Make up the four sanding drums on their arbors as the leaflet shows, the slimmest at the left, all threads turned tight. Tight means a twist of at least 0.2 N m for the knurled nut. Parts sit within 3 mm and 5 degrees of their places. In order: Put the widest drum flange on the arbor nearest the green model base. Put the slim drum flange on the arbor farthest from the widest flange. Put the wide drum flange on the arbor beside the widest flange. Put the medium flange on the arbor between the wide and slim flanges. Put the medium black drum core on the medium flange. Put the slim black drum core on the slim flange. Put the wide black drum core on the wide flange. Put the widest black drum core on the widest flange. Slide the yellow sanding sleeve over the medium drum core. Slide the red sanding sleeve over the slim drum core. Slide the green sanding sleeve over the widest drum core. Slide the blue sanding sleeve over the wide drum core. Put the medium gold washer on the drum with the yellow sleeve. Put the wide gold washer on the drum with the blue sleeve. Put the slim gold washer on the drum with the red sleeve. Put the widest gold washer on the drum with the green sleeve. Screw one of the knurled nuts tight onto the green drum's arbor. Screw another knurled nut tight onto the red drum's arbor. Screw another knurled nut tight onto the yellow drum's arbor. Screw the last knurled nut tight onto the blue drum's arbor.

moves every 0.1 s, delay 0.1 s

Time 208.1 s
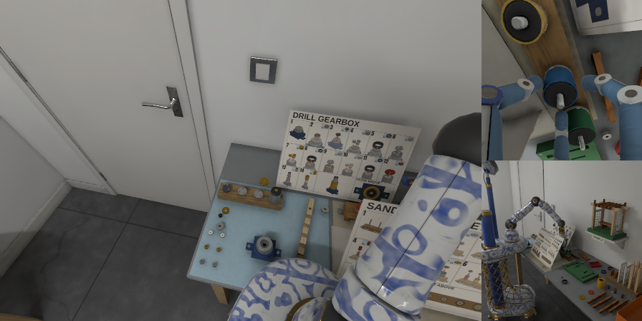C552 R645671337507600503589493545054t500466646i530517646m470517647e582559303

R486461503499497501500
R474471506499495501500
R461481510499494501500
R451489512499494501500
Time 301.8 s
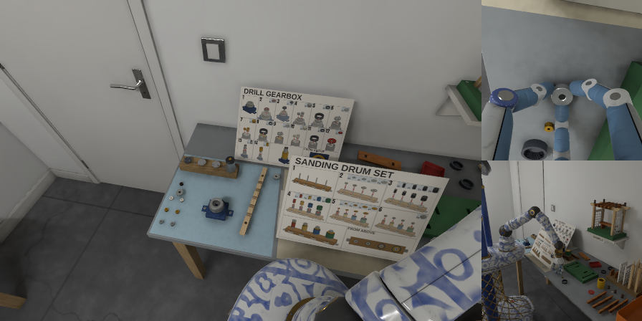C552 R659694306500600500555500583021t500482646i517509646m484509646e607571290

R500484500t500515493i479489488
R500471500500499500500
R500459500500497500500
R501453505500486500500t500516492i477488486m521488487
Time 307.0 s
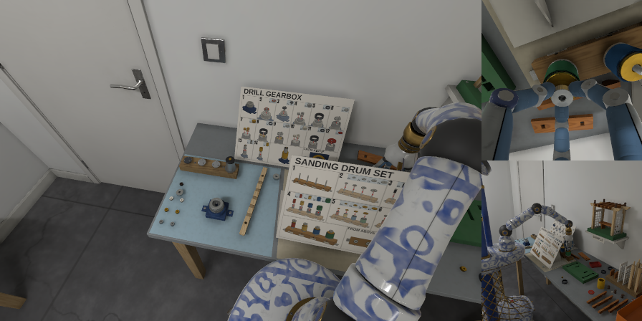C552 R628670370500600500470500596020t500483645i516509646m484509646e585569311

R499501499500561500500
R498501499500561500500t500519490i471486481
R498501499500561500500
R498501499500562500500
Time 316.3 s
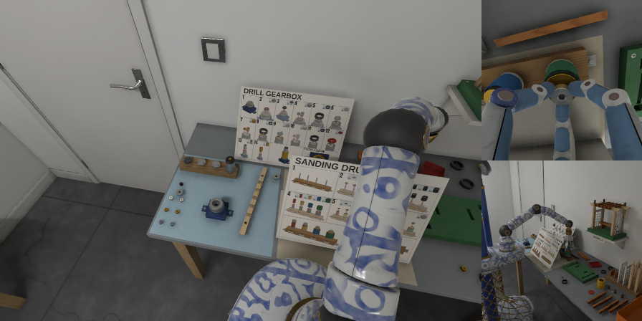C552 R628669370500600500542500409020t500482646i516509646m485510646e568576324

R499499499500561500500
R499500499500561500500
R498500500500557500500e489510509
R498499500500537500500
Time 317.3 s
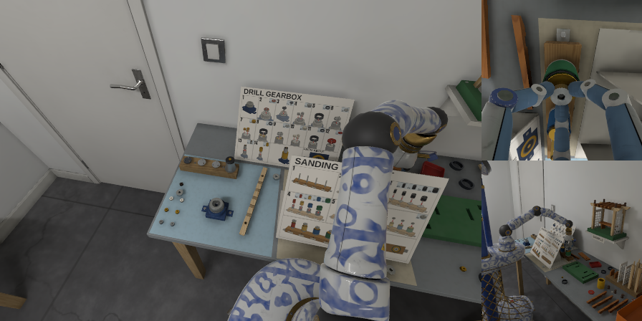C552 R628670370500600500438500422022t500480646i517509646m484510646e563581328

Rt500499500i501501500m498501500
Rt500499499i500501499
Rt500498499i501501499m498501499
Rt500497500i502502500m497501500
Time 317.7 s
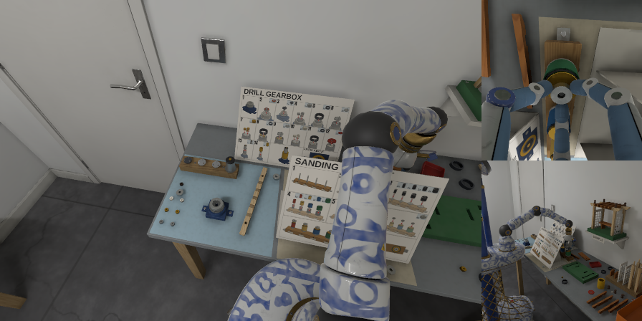C552 R628670370500600500438500421027t500478646i519510646m482511646e563581328

Rt500498500i502502499
Rt500499500i502502500m497502500
hold
R501500500500487500500t500499501i501501501
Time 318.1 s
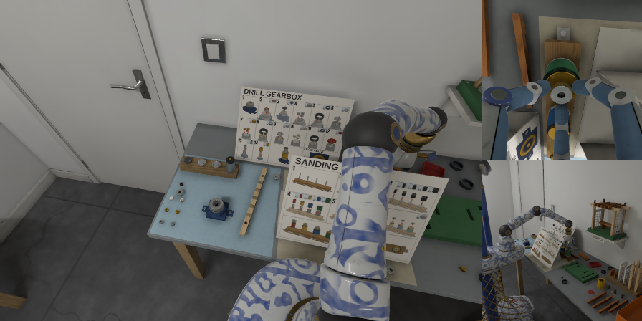C552 R628670370500600500438500421032t500476646i521512646m479512646e563581328

R501500500500464500500m499501501
R500500500500446500500
R500499499500439500500
R500499499500439500500
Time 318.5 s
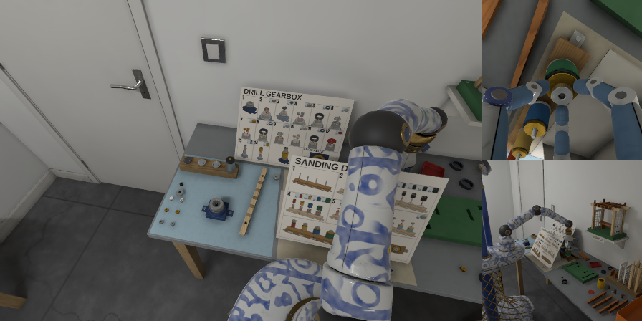C552 R628670370500600500501500400035t500475647i522512647m478513647e566577326

R501499500500439500500
R500500500500439500500
R500499500500439500500e508494493
R500500500500439500500
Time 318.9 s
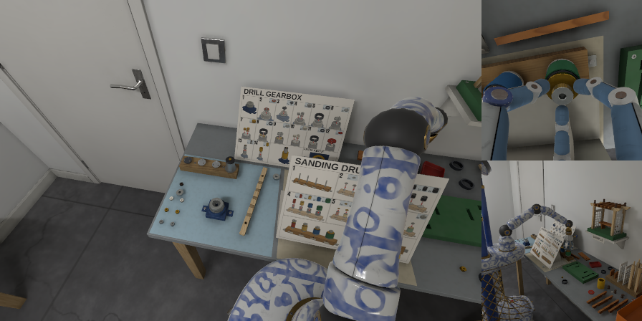C552 R628670370500600500578500438035t500475647i522512647m478513647e570574323

R500500500500439500500
R501499500500440500500
R501499499500439500500
R500499500500439500500
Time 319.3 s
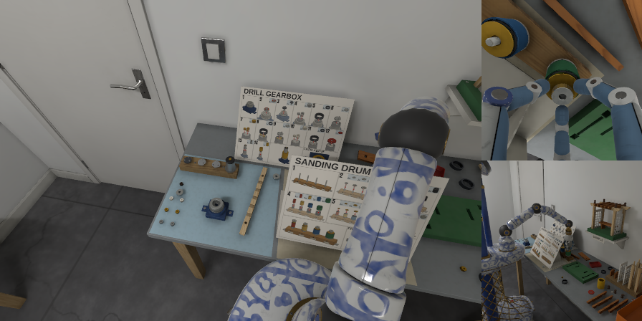C552 R628670370500600500598500522035t500475647i522512647m478513647e575571319

R500500500500439500500
R500500500499440500500
R500500500499439500500
R500499500500439500500
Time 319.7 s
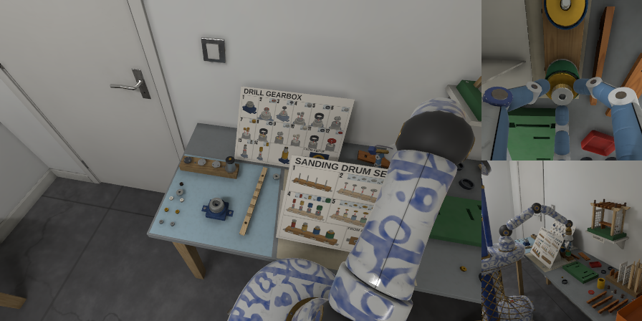C552 R628670370500600500544500590035t500475647i522512647m478513647e580570315

R501499500500439500500
R500500500500439500500
R500501500500440500500
R500500499500440500500
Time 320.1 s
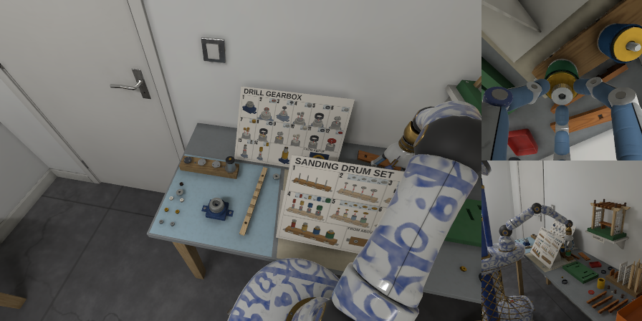C552 R628670370500600500458500591035t500475647i522512647m478513647e586569311

R500500499499439500500
R500500500499439500500
R500500500500439500500
R501499500500452500500
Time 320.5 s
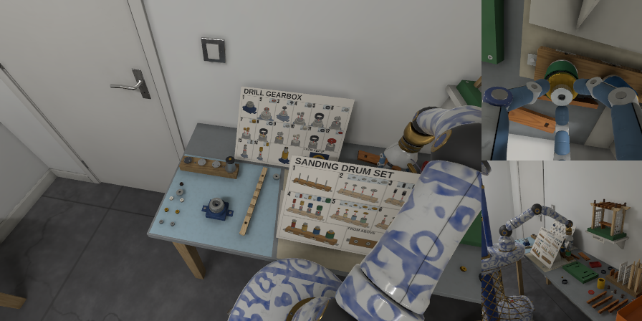C552 R628670370499600500403500525035t500475647i522512647m478513647e591570307

R500499500500476500500
R500500500
hold
hold
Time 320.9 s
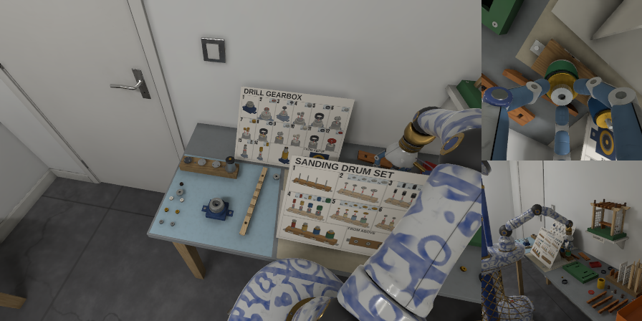C552 R628670370499600500400499504035t500475647i522512647m478513647e593570306

Rt500505500i496498500m505497500
hold
Rt500505500i496497500m505497500
Rt500505500i496497500m505497500
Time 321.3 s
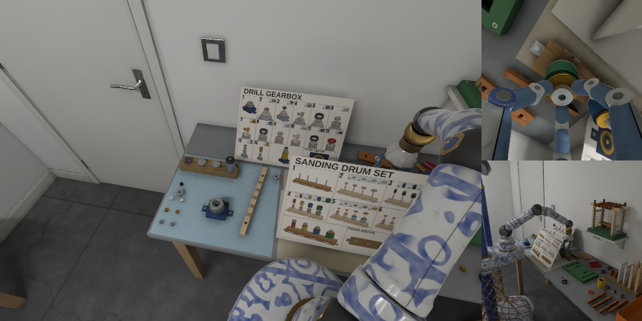C552 R628670370499600500400499504026t500480647i518511647m482511647e593570306

Rt500505500i496497500m501499499
Rt500504498i495497498m506496497
Rt500512494i485492491m517490490
Rt500516491i479488486m523486486
R500500500500513500500
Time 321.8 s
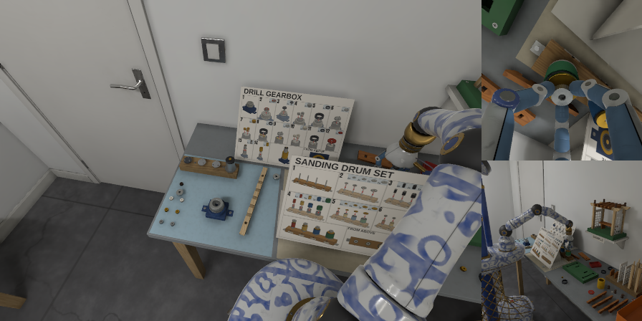C552 R628670370499600500400499504022t500482646i516509646m483510647e593570306

R500499500501536500500i480489488m522488487
R500499500501554500500
R499499500500560500500t500517491i477489486m524486485
R500499500500561500500t500519489i474487483m526484482e484499512
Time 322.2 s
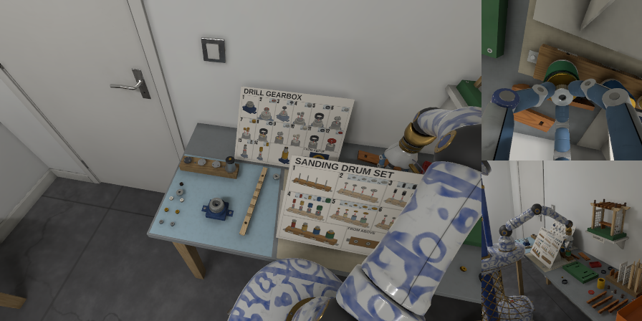C552 R628670370500600501418499557021t500483646i516508646m484510646e589569309

R500499500500561500500t500521488i472486481m528483480
R500499500500561500500t500521488
R500499500500560500500
R500499500500561500500
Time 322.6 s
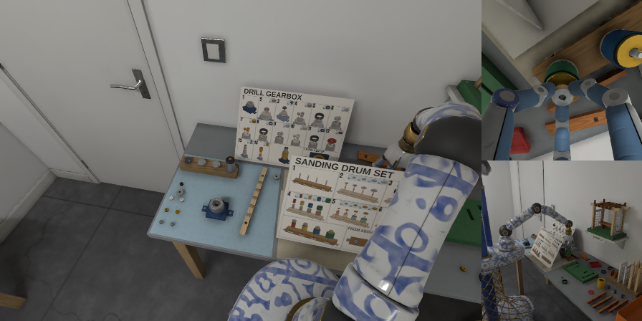C552 R628670369500600500493500600020t500483646i517508646m484510646e583570313

R500499500500560500500
R500499500500561500500
R500499500501561500500
R500499500501561500500i471487481m527483481
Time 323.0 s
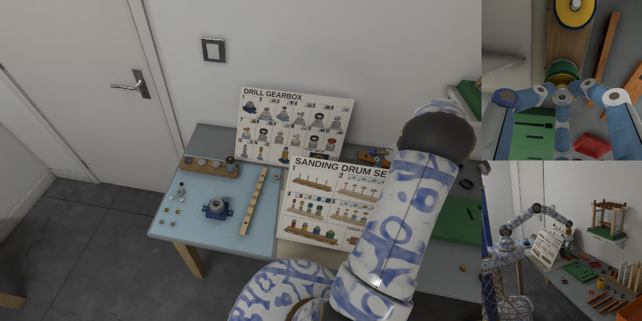C552 R628670369500600500573500568020t500483646i517508646m484510646e578571317

R500499500500560500500
R500499500500561500500
R500499500500560500500
R500499499500561500500
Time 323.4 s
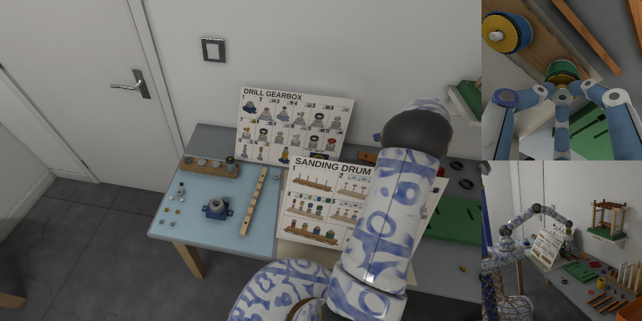C552 R628670370500600500599500487020t500483646i516508646m484510646e573573321

R500499499500561500500
R500499499500561500500
R500499499500561500500e486509510
R499499499500561500500
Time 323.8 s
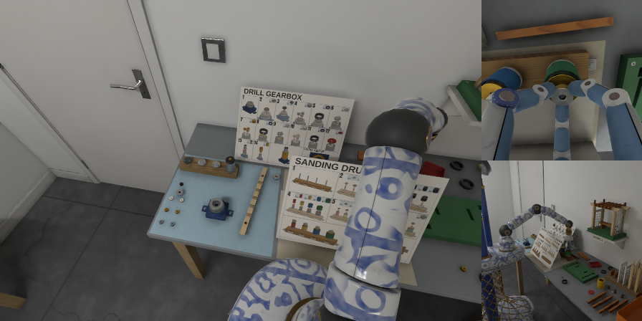C552 R628670370499600500552500415020t500483646i516508646m484510646e568576324

R499499499500561500500i471488481
R499499499500561500500
R499499499500560500500
R498499499500548500500
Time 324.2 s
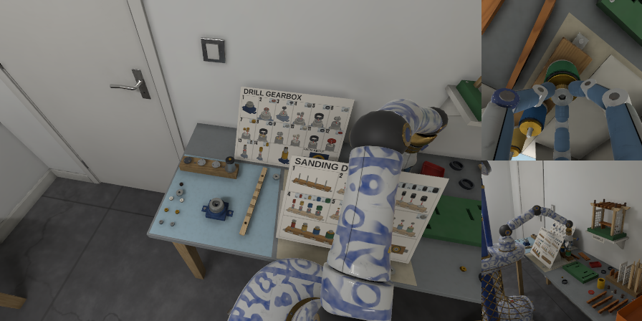C552 R628670370499600500466500406020t500483646i516509646m484509646e564580328

R498499499500524500500
hold
R498499499499500500500
hold
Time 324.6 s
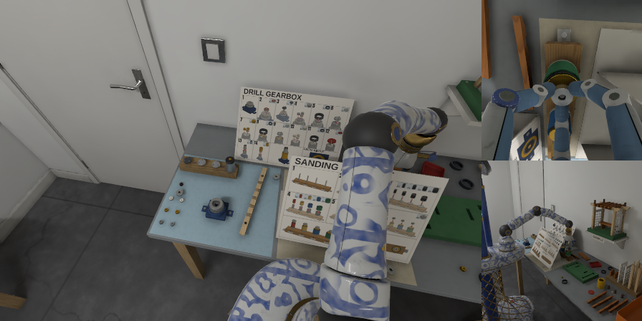C552 R628670370500600501438500422020t500483646i516509646m484509646e563581328

hold
Rt500511495i484493492m515491492
Rt500501500i499500500m501500500
Rt500499500i501500500m499500500
Rt500499500i501501500m499501500
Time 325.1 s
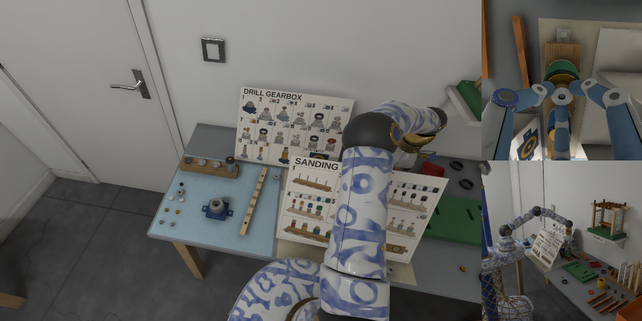C552 R628670370500600500438500422024t500480647i518509647m483510647e563581328

Rt500499499i501501499m499501499
Rt500499499i501502499m498501499
Rt500496499i503503500m496502500
Rt500495500i503503501
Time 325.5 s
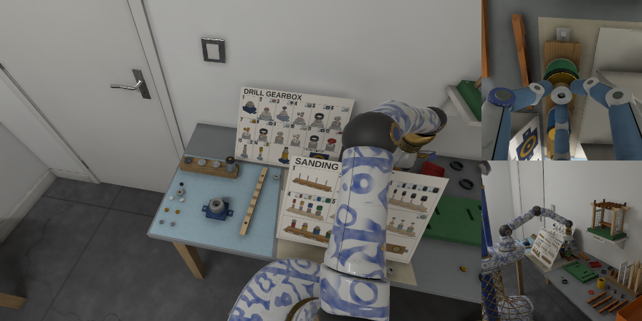C552 R628670370500600500438500421029t500478646i520511646m481511646e563581328

hold
Rt500499500i501501500
R500500500500487500500m499501500
R500500500500463500500
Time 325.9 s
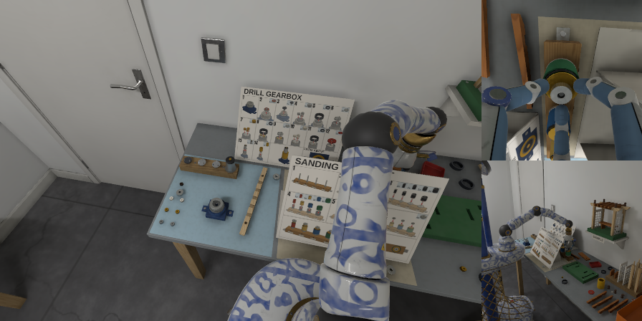C552 R628670370500600500444500417034t500474646i522512647m479512646e563581328

R501500499500446500500
R501499499500439500500
R500499500500439500500
R500499500500440500500e508493493
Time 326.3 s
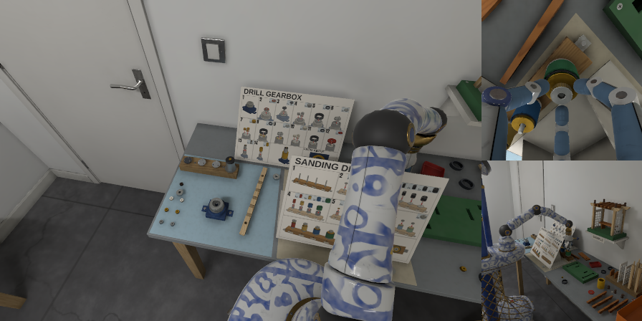C552 R628670370500600500523500403035t500475646i522512646m478513646e567576325

R500500500500439500500
R501499500500439500500
R501499500500440500500
R500500500500439500500
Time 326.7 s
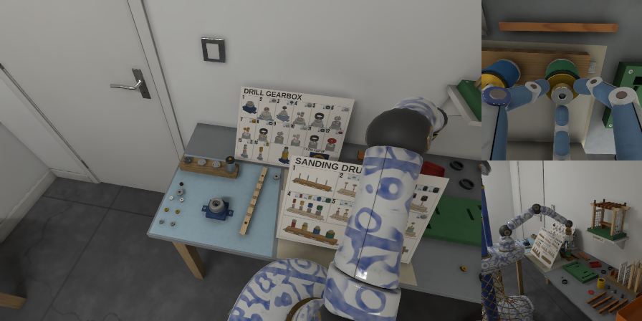C552 R628670370500600500590500456035t500475646i522512646m478513646e571573322

R500500500500438500500
R500499500499440500500
R501499500500440500500
R500500500500439500500
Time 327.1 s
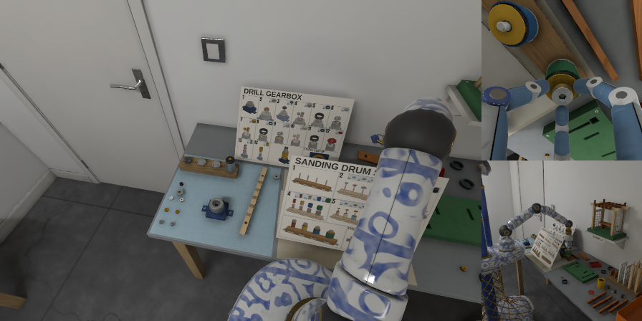C552 R628670370500600500590500543035t500475646i522512646m478513646e577571318

R500500499500439500500
R500499500499439500500
R500499500499439500500
R500500500500439500500
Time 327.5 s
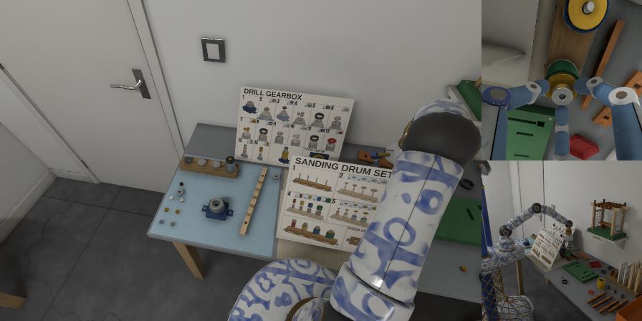C552 R628670370500600500523500597035t500475646i522512646m478513646e582570314

R500500500500440500500
R501500500500439500500
R500500500499439500500e510500493
R500500499499440500500
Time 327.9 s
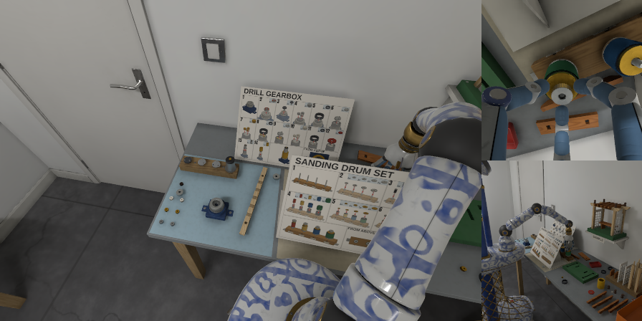C552 R628670370500600500439500579035t500475646i522512646m478513646e587569310

R500500500500440500500
R501500500500439500500
R500500500500453500500
R499500500500476500500
